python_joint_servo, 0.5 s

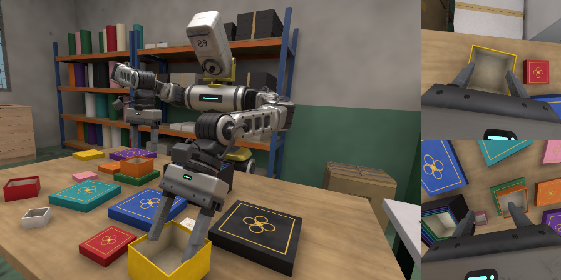R joints 106 20 -104 89 -75 82 -114, 460 -51 937, 0 0 -100, 0 -100 0, 74. L joints 81 27 -84 42 78 -55 9, 712 265 866, 52 -7 -85, -15 -99 0, 71. Torso joints 353. Base. Camera 951 453 1097, -87 -46 -19, -47 88 5
right.servo_j([1.852, 0.345, -1.818, 1.555, -1.307, 1.428, -1.988])
right.gripper.move(0.074)
left.servo_j([1.419, 0.465, -1.459, 0.738, 1.364, -0.958, 0.150])
left.gripper.move(0.071)
torso.move(0.353)
base.move(0.000, 0.000, 0.000)

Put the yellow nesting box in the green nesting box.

left.servo_j([1.544, 0.613, -1.441, 1.094, 1.299, -1.149, 0.379])
left.gripper.move(0.075)
